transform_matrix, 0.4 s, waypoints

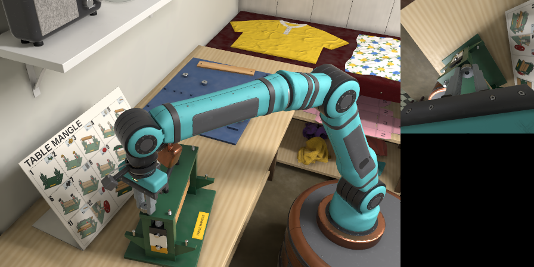R 632 624 203, 0 0 -100, 96 -28 0, 23. Base. Camera 299 1205 934, 25 -75 -61, -94 -33 1
matrix: 0.278 0.961 0.002 0.632 0.961 -0.278 0.000 0.624 0.001 0.002 -1.000 0.203; gripper: 0.023
base: 0.000 0.000 0.000

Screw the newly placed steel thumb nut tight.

matrix: 0.088 0.996 0.001 0.633 0.996 -0.088 0.000 0.625 0.000 0.001 -1.000 0.204; gripper: 0.038
